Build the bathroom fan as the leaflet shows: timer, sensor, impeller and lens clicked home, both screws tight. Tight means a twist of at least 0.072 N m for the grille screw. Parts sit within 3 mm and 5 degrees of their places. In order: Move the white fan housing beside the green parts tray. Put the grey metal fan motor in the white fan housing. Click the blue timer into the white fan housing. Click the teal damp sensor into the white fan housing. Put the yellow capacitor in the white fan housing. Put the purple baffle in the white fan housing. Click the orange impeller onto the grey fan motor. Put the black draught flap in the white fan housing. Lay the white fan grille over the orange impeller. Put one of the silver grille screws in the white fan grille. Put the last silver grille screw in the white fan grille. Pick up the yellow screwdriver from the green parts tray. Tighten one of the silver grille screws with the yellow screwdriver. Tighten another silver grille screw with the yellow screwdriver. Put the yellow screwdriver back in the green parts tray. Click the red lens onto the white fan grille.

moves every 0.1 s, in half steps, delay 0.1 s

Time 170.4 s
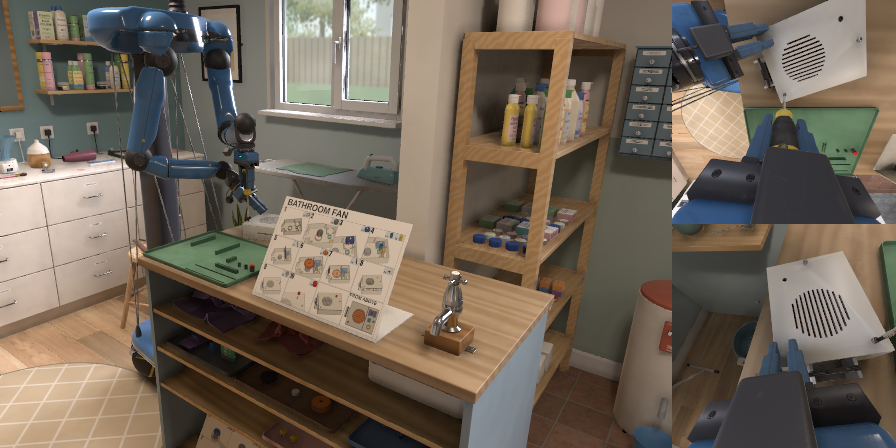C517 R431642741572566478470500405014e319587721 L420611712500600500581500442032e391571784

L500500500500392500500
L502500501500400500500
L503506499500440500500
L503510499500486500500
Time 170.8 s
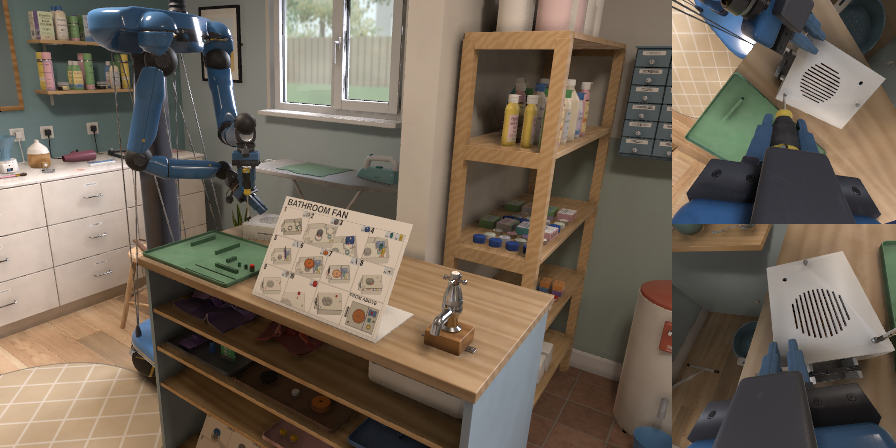C517 R431642741572566478470500405014e319587721 L420611712500600500600500505032e391571784

L498508499500542500500
L498508499500588500500
L500508500499608502500
L499506502499612502500
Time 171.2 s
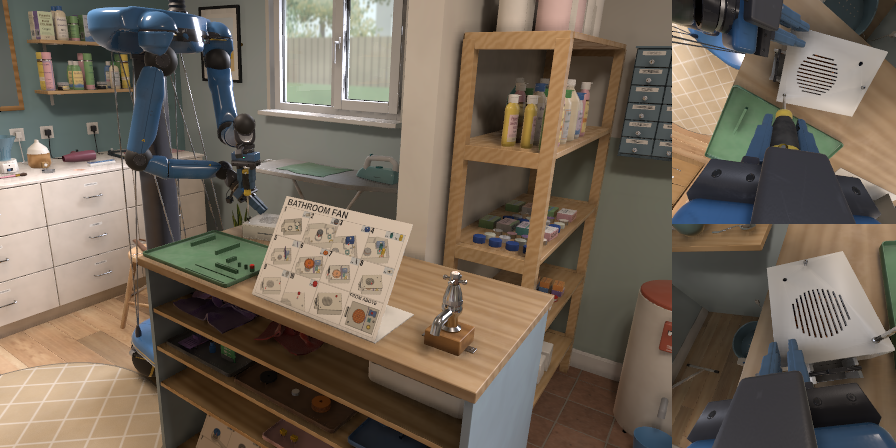C517 R431642741572566478470500405014e319587721 L420611712501600500589499454032e391571784

L501506503499612502500
L501506503499612502500
L499506497502612501500
L501506498502612501500
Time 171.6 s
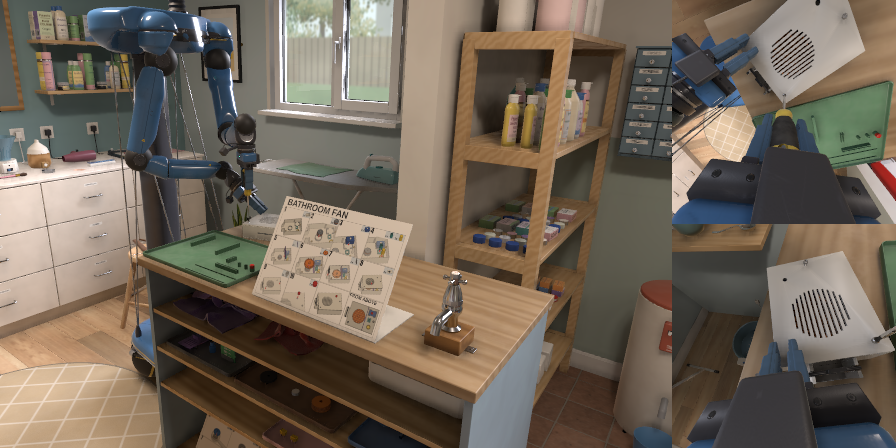C517 R431642741572566478470500405014e319587721 L420611712501600500525500403032e391571784

L501506503499612502500
L501504503499612502500
L501504498502610501500
L501504498502612501500
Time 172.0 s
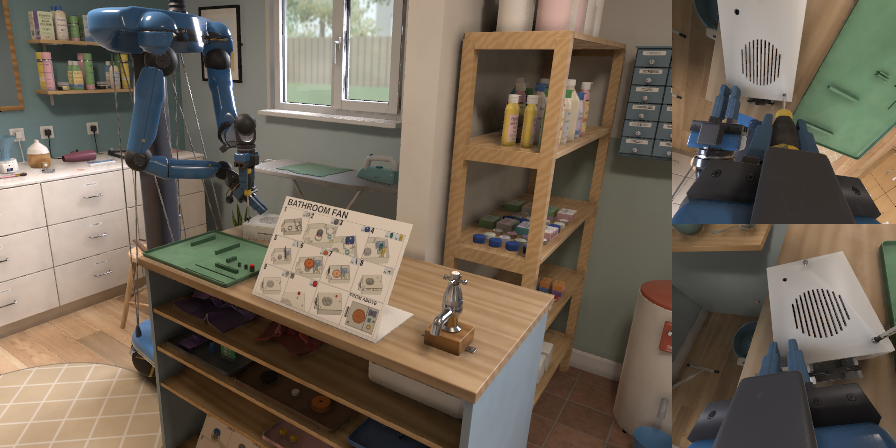C517 R431642741572566478470500405014e319587721 L420611712501600500445500417032e391571784

L499504502500612500500
L500504500500612500500
L501504498502612501500
L501504498502612501500
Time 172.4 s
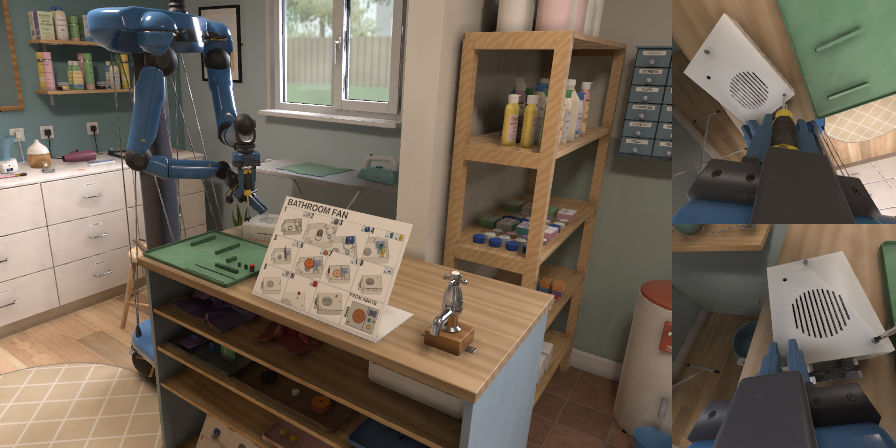C517 R431642741572566478470500405014e319587721 L420611712501600500401501486032e391571784

L502504501499610502500
L502504501499612502500
L500504500500612500500
L500504500500612500500
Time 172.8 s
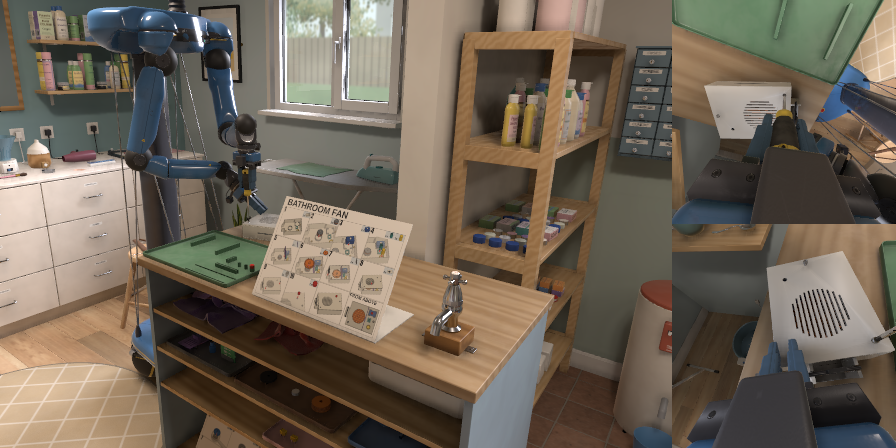C517 R431642741572566478470500405014e319587721 L421611712500600500423500564032e391571784

L500504500500612500500
L500504500500610500500
L500504500500610500500
L501504496502604501500
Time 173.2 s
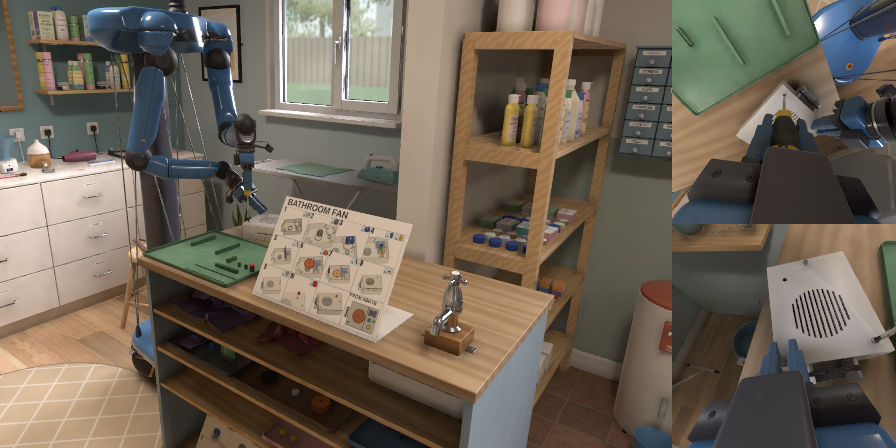C517 R431642741572566478470500405014e319587721 L420611712500600499495501600032e391571784

L501504496502566501500
L500504500500524500500
hold
L500504500
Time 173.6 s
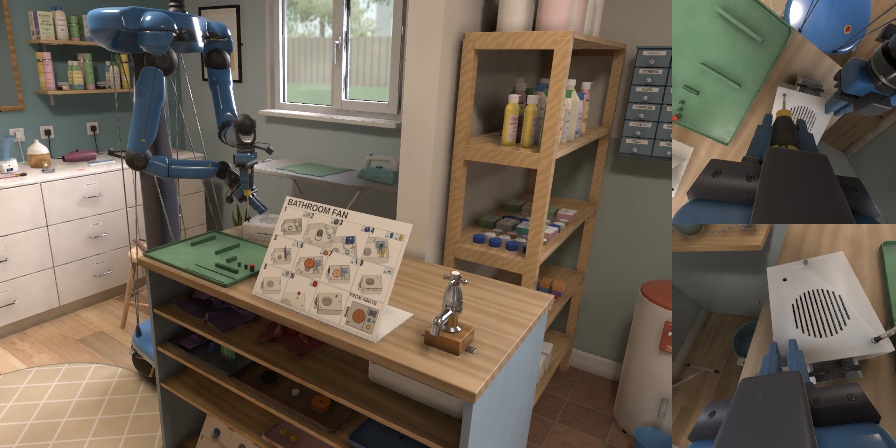C517 R431642741572566478470500405014e319587721 L420611712501600500524500597032e391571784

hold
L502500501499496502500
L502496501499492502500
L500494500500484500500
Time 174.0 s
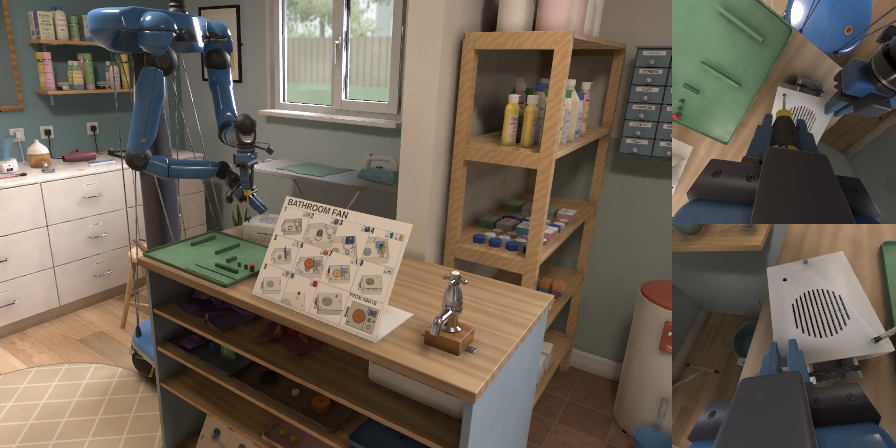C517 R432642741572566478470500405014e319587721 L421611712500600500521500598032e391571784

L500496500500472500500
L500498500500440500500
L500500500500410500500
L500500500500396500500
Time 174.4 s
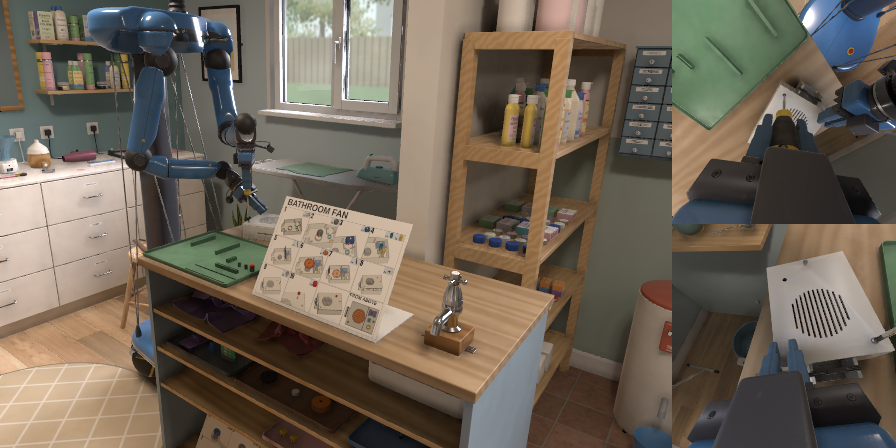C517 R431642741572566478470500405014e319587721 L420611712500600500477500597032e391571784

L500500500500394500500
L500500500500394500500
L502500501499394502500
L502500501499394502500
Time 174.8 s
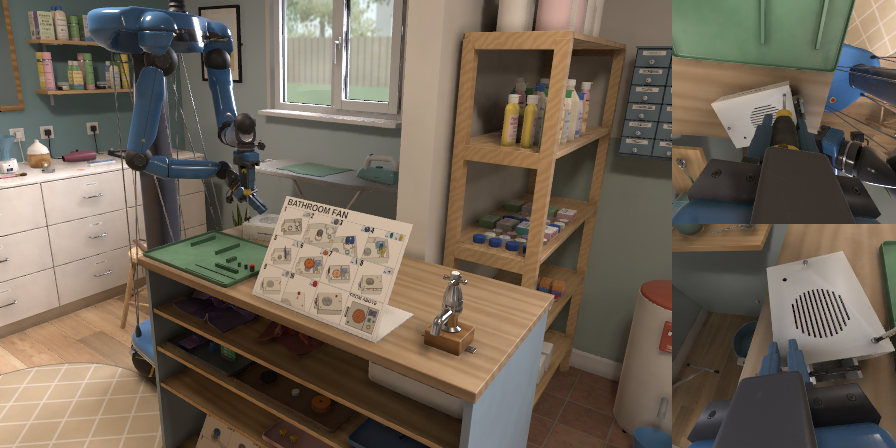C517 R431642741572566478470500405014e319587721 L420611712500600500414500550032e391571784

L500500500500394500500
L500500500500394500500
L500498500500394500500
L502498501499392502500
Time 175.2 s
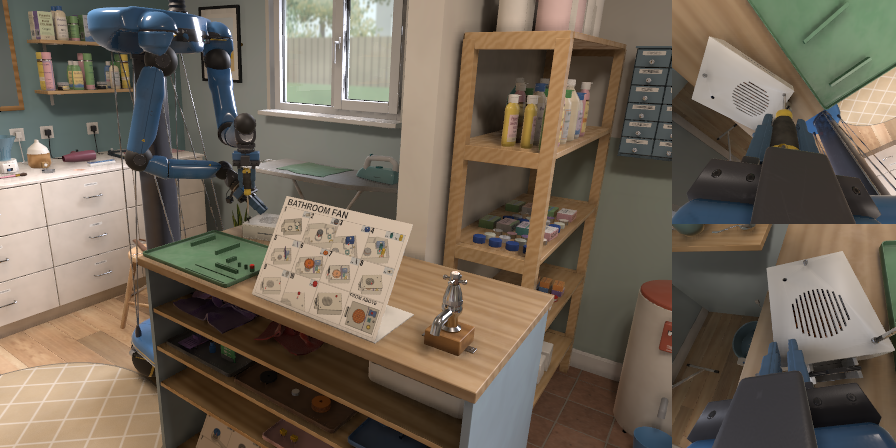C517 R431642741572566478470500405014e319587721 L420611712501600500404500472032e391571784

L502500501499394502500
L498500499500394500500
L498500499500394500500
L501500498500394500500
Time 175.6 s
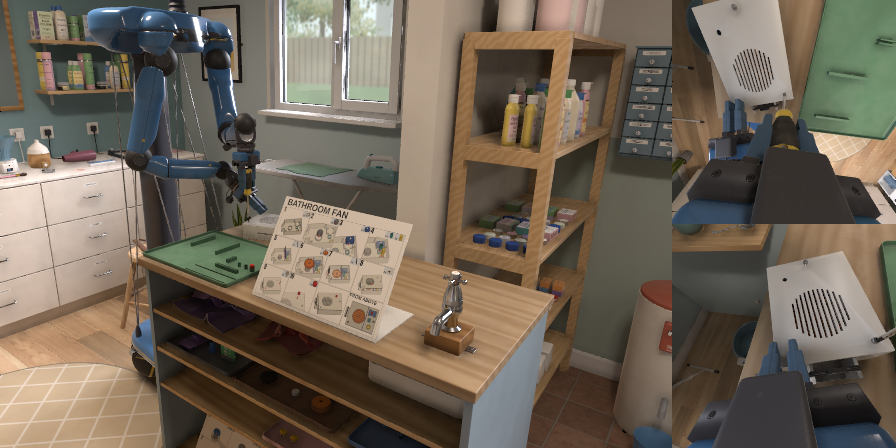C517 R431642741572566478470500405014e319587721 L420611712500600500454500411032e391572784

L503500499499392502500
L503500499499394502500
L500500500500394500500
L500498500500394500500
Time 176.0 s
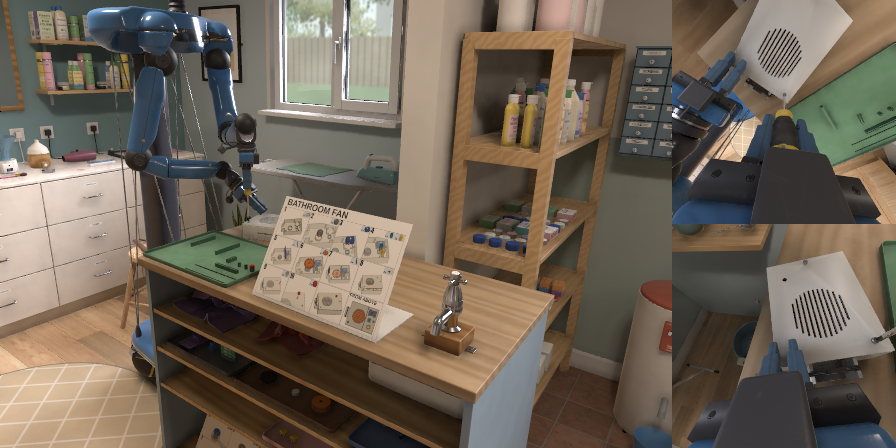C517 R431642741572566478470500405014e319587721 L420611712500600500533500406032e391571784

L501498498500394500500
L501500498500394500500
L501500498500394500500
L501500498500394500500
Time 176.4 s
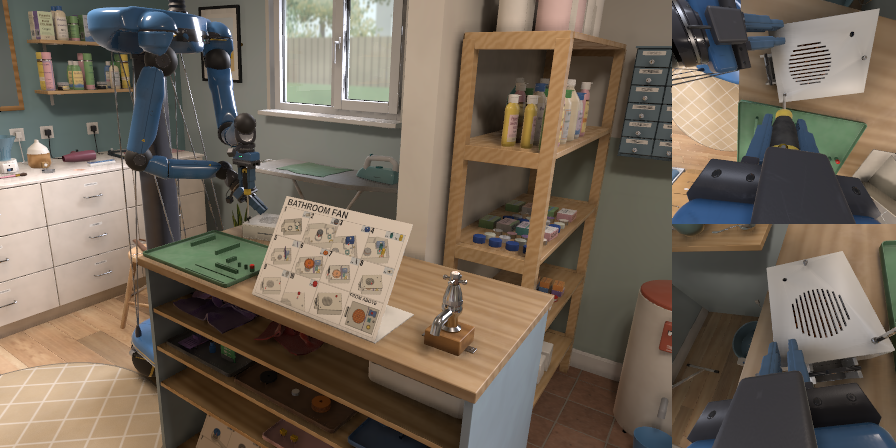C517 R431642741572566478470500405014e319587721 L420611712500600500591500459032e391571784

L501500498500400500500
L502504501500438500500
L500508500500486500500
L500508500500542500500
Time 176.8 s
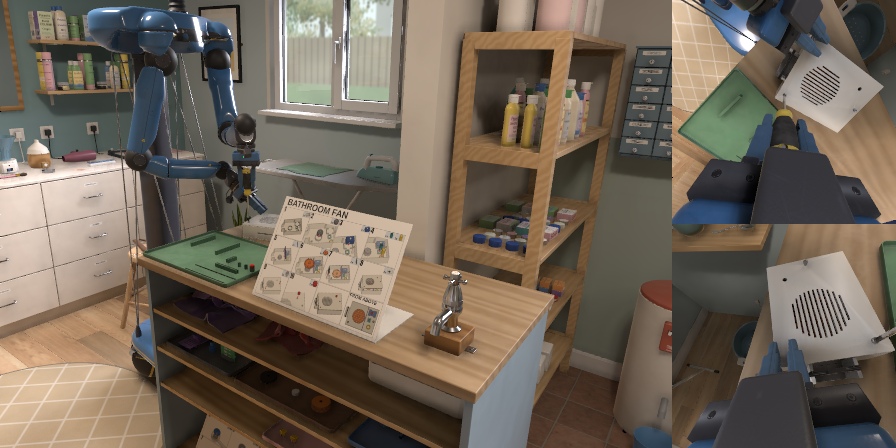C517 R431642741572566478470500405014e319587721 L420611712501600500600499504032e391571784

L500508500499588502500
L500508500499608502500
L497506501500612500500
L497506501500612500500
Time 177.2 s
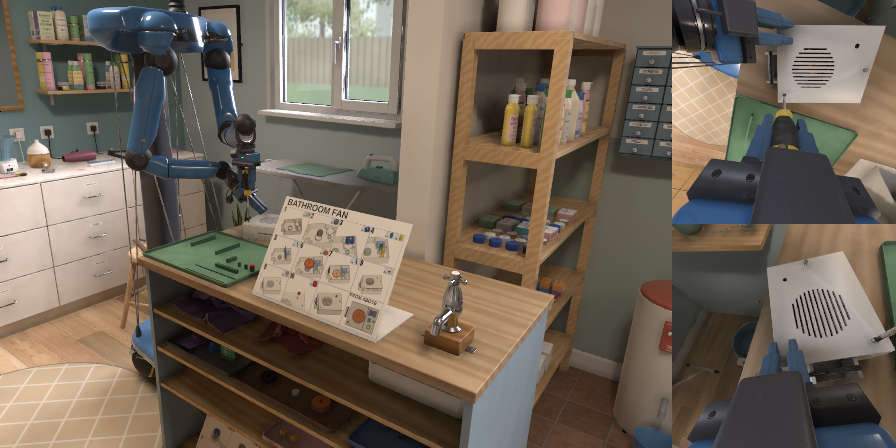C517 R431642741572566478470500405014e319587721 L420611712501600500577499436032e391571784

L503504499501612503500
L503504499501610503500
L502504501499610502500
L497504501500612500500
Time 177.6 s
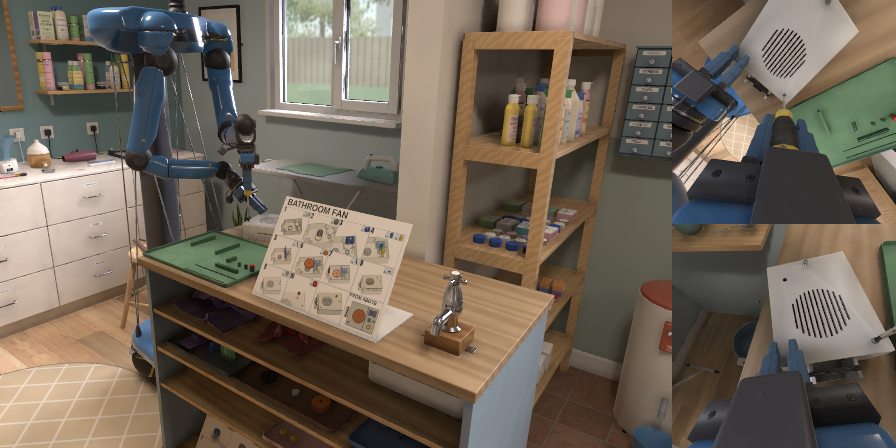C517 R431642741572566478470500405014e319587721 L420611712500600500505500400032e391571784

L500504500500612500500
L501504498502612501500
L503504499501612503500
L502504501499612502500
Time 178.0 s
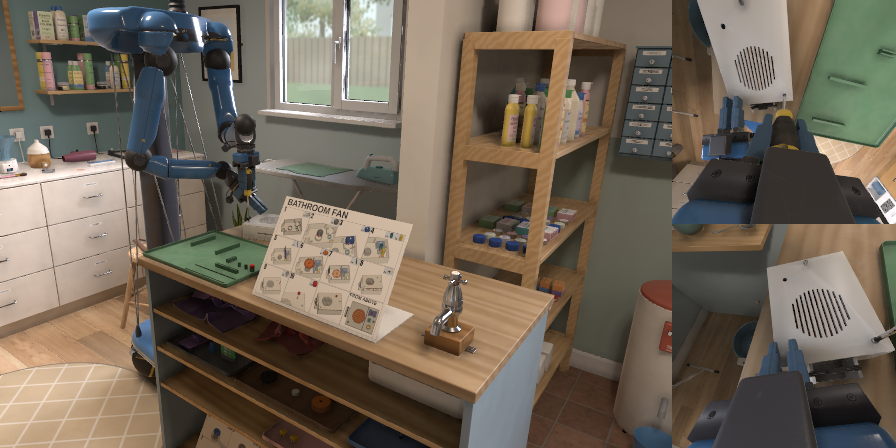C517 R431642741572566478470500405014e319587721 L420612712500600500428500430032e391571784

L500504500500610500500
L500504500500610500500
L500504500500612500500
L500504500500612500500
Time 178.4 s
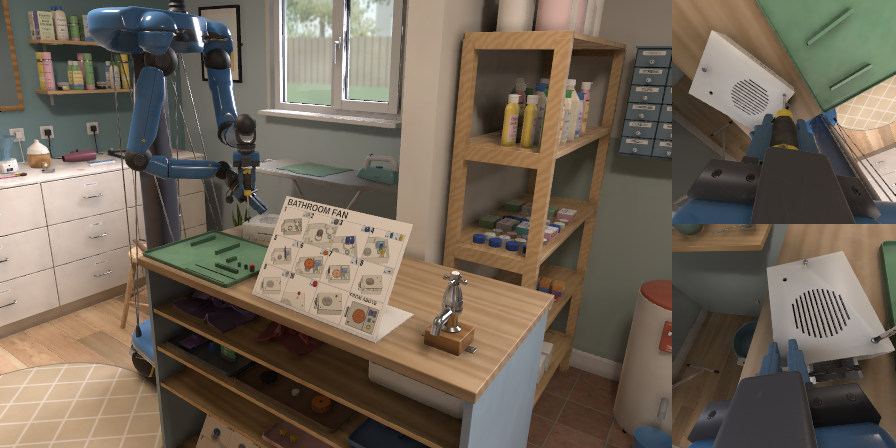C517 R431642741572566478470500405014e319587721 L420612712501600500400501506032e391572784

L501504498502612501500
L501504498502612501500
L500504500500612500500
L502504501499612502500
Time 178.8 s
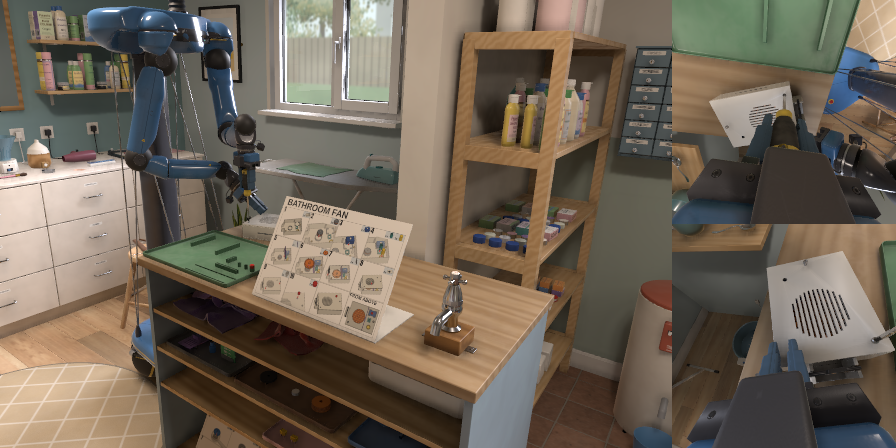C517 R431642741572566478470500405014e319587721 L420612712501600500438501578032e391571784

L502504501499610502500
L500504500500610500500
L501504498500604500500
L500504500500566500500
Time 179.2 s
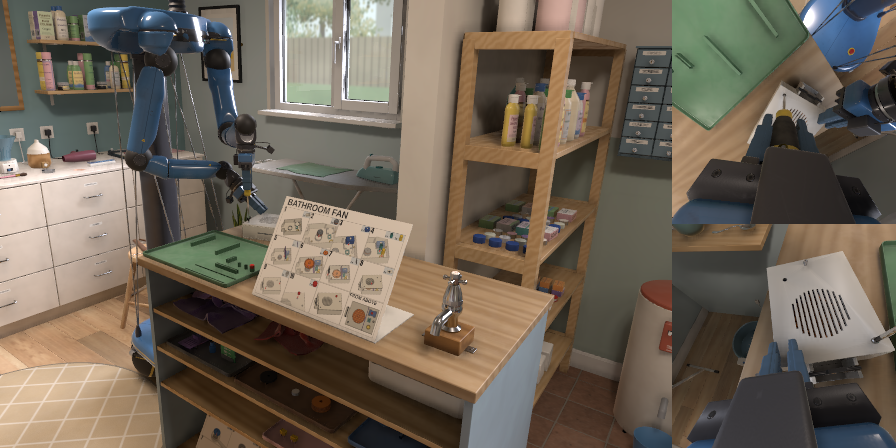C517 R431642741572566478470500405014e319587721 L421612712500600500514500599032e391571784

L498504499500524500500
hold
hold
L502500501499496502500
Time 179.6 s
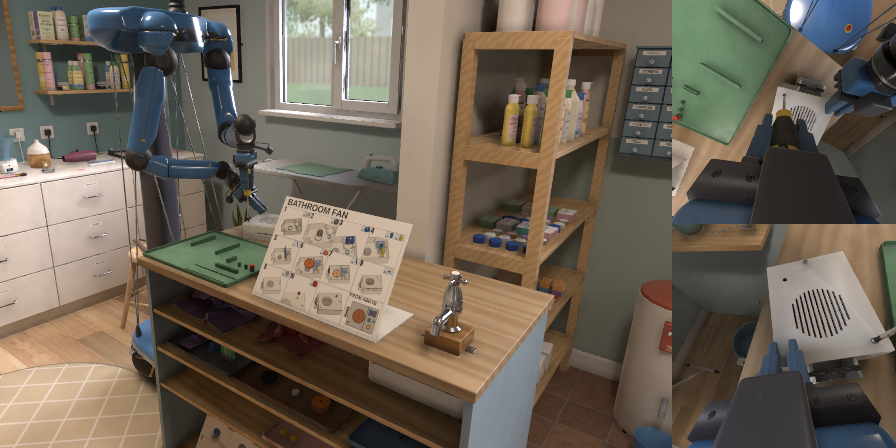C517 R431642741572566478470500405014e319587721 L420612712501600500524500597032e391571784

L502496501499490502500
L498494499500484500500
L501496498502472501500
L501498496502440501500
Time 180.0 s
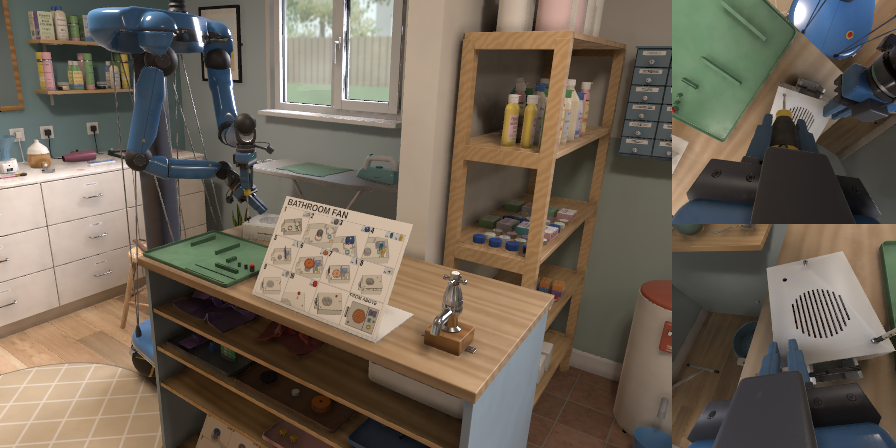C517 R431642741572566478470500405014e319587721 L420611712500600500511500599032e391571784

L500500500500410500500
L502500501500398500500
L502500501500394500500
L502498501500394500500
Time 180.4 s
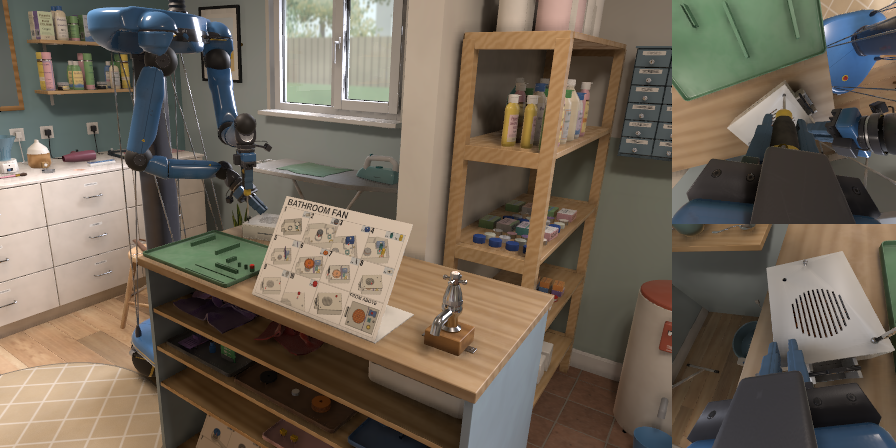C517 R431642741572566478470500405014e319587721 L421611712500600500440500580032e391571784

L500500500500394500500
L500500500500394500500
L500500500500394500500
L500500500500394500500
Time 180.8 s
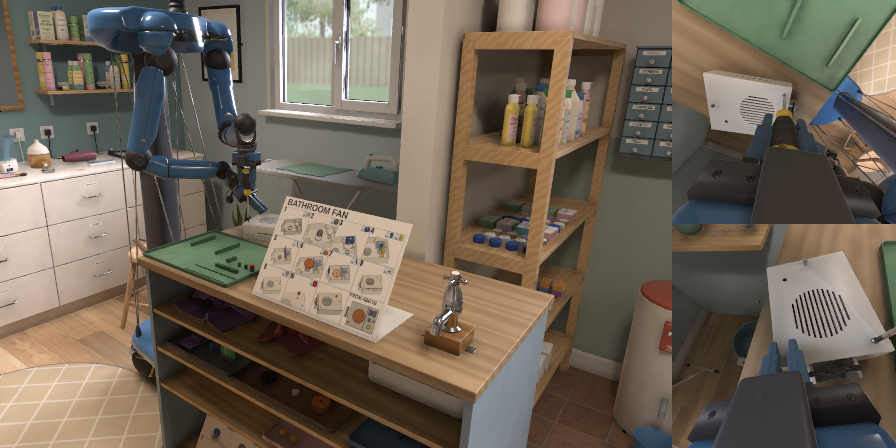C517 R431642741572566478470500405014e319587721 L420611712500600500401500512032e391571784

L500500500500394500500
L500500500500394500500
L502500501499394502500
L502498501499392502500
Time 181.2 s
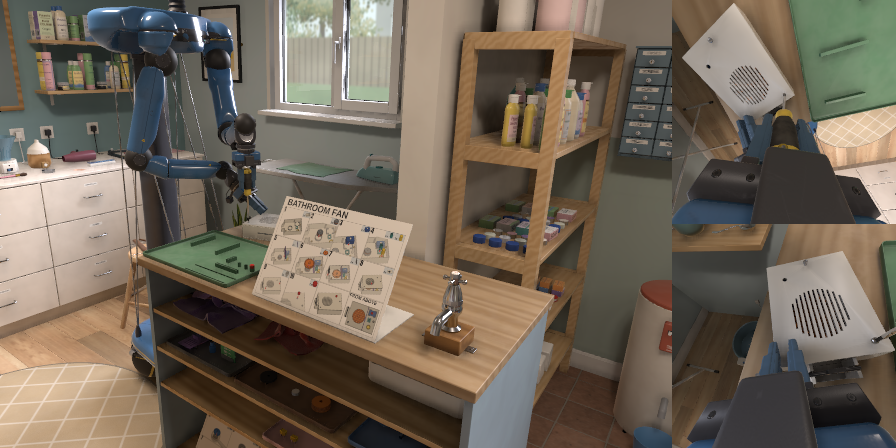C517 R431642741572566478470500405014e319587721 L420611712500600500423500437032e391571784

L500498500500392500500
L500500500500394500500
L501500498500394500500
L501500498500394500500
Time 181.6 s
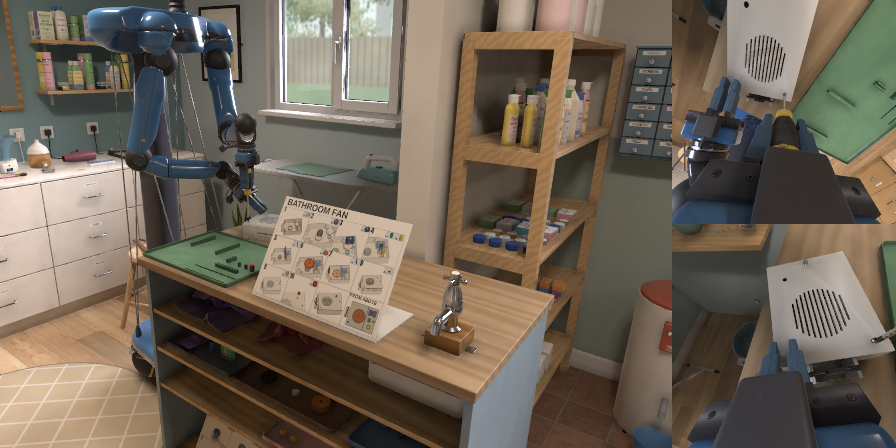C517 R431642741572566478470500405014e319587721 L420611712500600500494500400032e391571784

L501500498500394500500
L500500500500394500500
L500500500500394500500
L500500500500394500500
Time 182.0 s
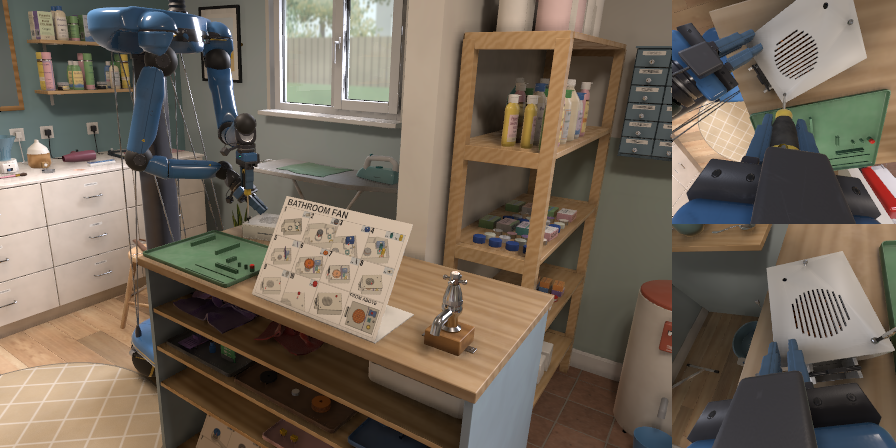C517 R431642741572566478470500405014e319587721 L420611712500600500568500427032e391571784

L501500498500394500500
L503498499500394500500
L503500499500400500500
L501504498500438500500
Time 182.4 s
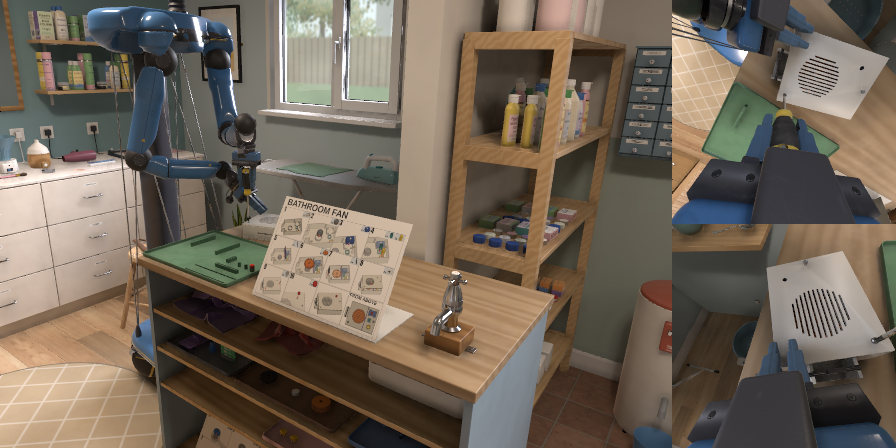C517 R431642741572566478470500405014e319587721 L420611712500600500600500497032e391571784

L500508500500486500500
L498508499500544500500
L498508499500588500500
L498508499500608500500
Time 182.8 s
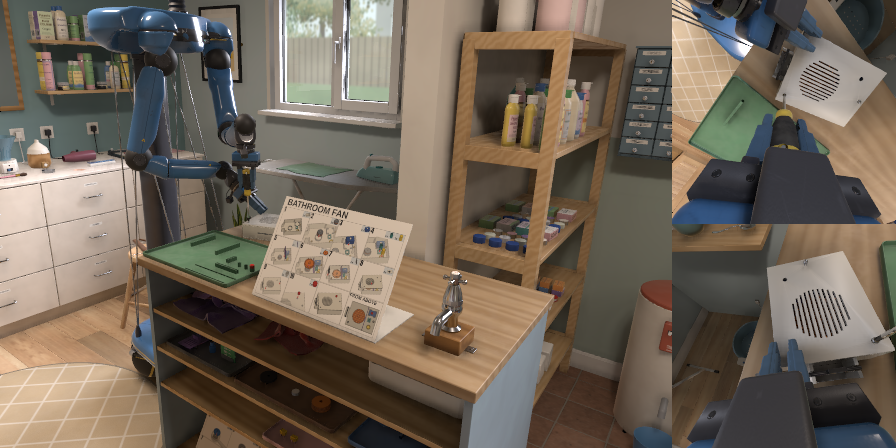C517 R431642741572566478470500405014e319587721 L420612712501600500596499473032e391571784

L501506503499612502500
L501506503499612502500
L503504499501610503500
L501504498502610501500
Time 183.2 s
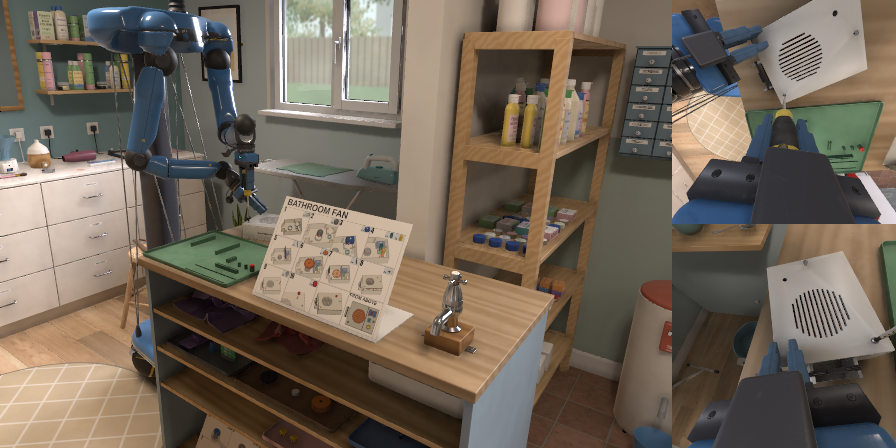C517 R431642741572566478470500405014e319587721 L420612712501600500544500410032e391571784

L499504502500612500500
L502504501499612502500
L501504503499610502500
L499504502500610500500
